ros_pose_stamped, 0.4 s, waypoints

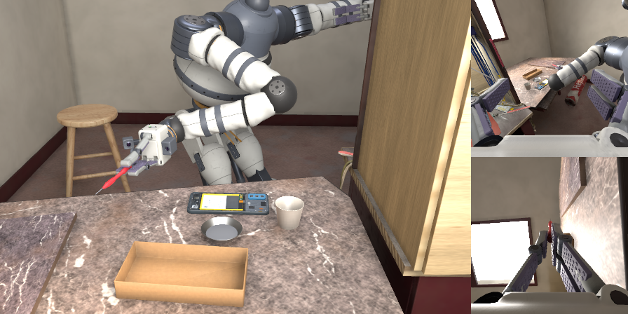R 264 -561 79, 50 -87 3, 9 2 -100, 6. L 348 88 327, -5 -100 -7, -99 6 -16, 120. Camera 972 -960 461, -65 64 -42, 70 71 1
right_pose: {position: {x: 0.2639, y: -0.5609, z: 0.0792}, orientation: {x: -0.152, y: 0.680, z: -0.684, w: 0.214}}
right_gripper: {position: 0.0057}
left_pose: {position: {x: 0.3478, y: 0.0881, z: 0.3273}, orientation: {x: 0.460, y: -0.568, z: 0.507, w: 0.457}}
left_gripper: {position: 0.1200}

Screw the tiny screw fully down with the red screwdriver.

right_pose: {position: {x: 0.3229, y: -0.5664, z: 0.0995}, orientation: {x: -0.039, y: 0.809, z: -0.578, w: 0.102}}
right_gripper: {position: 0.0070}
left_pose: {position: {x: 0.3478, y: 0.0882, z: 0.3274}, orientation: {x: 0.461, y: -0.568, z: 0.507, w: 0.456}}
